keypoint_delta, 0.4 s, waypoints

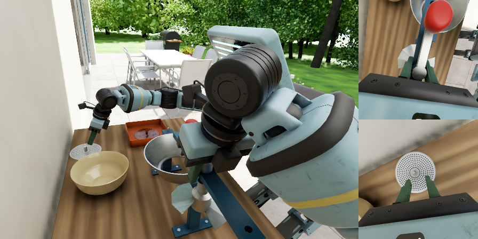R -371 489 783, -40 91 -7, -15 1 99, 37. L 54 254 302, -11 94 32, 94 0 34, 28. Base. Camera 544, 2 43 90, 100 -4 0

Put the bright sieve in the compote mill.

R482538494498498504498498495 L500498500474501492527501510 B500500500
